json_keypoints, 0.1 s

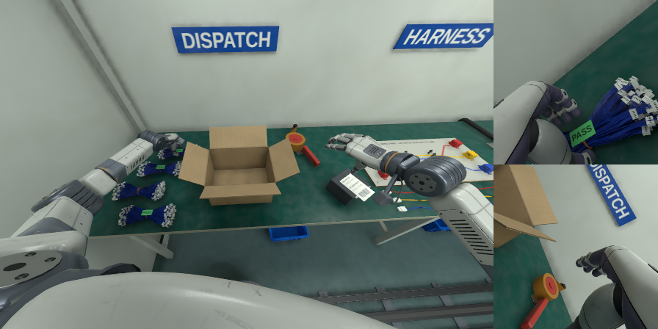R 549 -229 256, 54 8 -83, 51 76 41, 96, tips 15 -12 123, 21 106 124, 4 106 125, -13 107 122, -28 104 102. L 671 489 42, 13 3 -99, -97 -22 -13, 46, tips 15 -16 124, 21 -77 125, 4 -77 125, -12 -78 122, -27 -78 109. Base. Camera 126 15 663, 63 12 -77, 19 -98 0
{"right": {"points": [484.1, -238.5, 356.2, 519.6, -272.6, 232.4, 579.2, -185.0, 279.7], "thumb": [15.0, -12.1, 123.1], "index": [21.1, 105.7, 124.2], "middle": [4.0, 106.3, 125.3], "ring": [-12.5, 106.7, 121.6], "little": [-28.1, 104.4, 102.2]}, "left": {"points": [655.6, 486.2, 160.8, 639.5, 482.1, 37.4, 703.5, 496.9, 46.3], "thumb": [15.4, -16.0, 124.0], "index": [20.9, -77.5, 125.5], "middle": [4.1, -77.1, 125.3], "ring": [-12.4, -78.2, 121.6], "little": [-27.2, -78.1, 108.9]}, "base": [0.0, 0.0, 0.000]}

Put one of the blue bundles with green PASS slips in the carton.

{"right": {"points": [484.1, -238.7, 356.2, 519.6, -272.8, 232.3, 579.2, -185.2, 279.6], "thumb": [14.9, -12.0, 123.1], "index": [21.1, 105.6, 124.3], "ring": [-12.6, 106.7, 121.6]}, "left": {"points": [656.2, 485.6, 141.6, 643.6, 482.5, 18.7, 700.8, 495.6, 26.8], "thumb": [15.4, -19.5, 124.0], "index": [20.9, -72.5, 125.5], "middle": [4.1, -72.2, 125.3], "ring": [-12.4, -73.3, 121.6], "little": [-27.2, -72.2, 108.9]}, "base": [0.1, -0.2, 0.000]}
